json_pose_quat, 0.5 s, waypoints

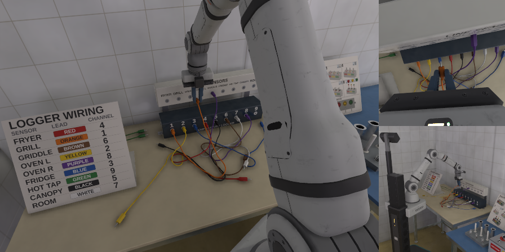R 610 -256 193, 11 -6 -99, -49 -87 0, 14. Base. Camera 70 199 568, 65 -49 -58, -63 -78 -5
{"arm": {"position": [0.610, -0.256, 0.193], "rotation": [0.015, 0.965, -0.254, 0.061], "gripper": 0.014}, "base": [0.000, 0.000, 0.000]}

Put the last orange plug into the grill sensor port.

{"arm": {"position": [0.663, -0.211, 0.178], "rotation": [0.011, 0.976, -0.210, 0.062], "gripper": 0.000}}
